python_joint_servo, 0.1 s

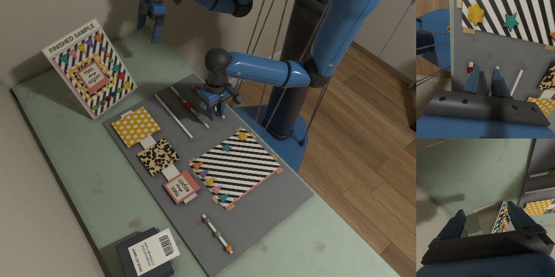R joints 25 -9 135 9 -106 -21, 397 -326 953, 37 0 -93, 0 100 0, 94. L joints -30 -3 114 -5 -110 -61, 378 66 860, 5 6 -100, 100 1 5, 29. Torso joints 703. Base. Camera 768 560 1692, -32 -43 -84, -81 59 0
right.servo_j([0.441, -0.157, 2.359, 0.166, -1.849, -0.368])
right.gripper.move(0.094)
left.servo_j([-0.518, -0.049, 1.988, -0.082, -1.920, -1.073])
left.gripper.move(0.029)
torso.move(0.703)
base.move(0.000, 0.000, 0.000)

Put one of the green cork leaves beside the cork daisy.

right.servo_j([0.442, -0.157, 2.358, 0.167, -1.849, -0.369])
left.servo_j([-0.608, 0.055, 1.872, -0.055, -1.916, -0.973])
left.gripper.move(0.030)
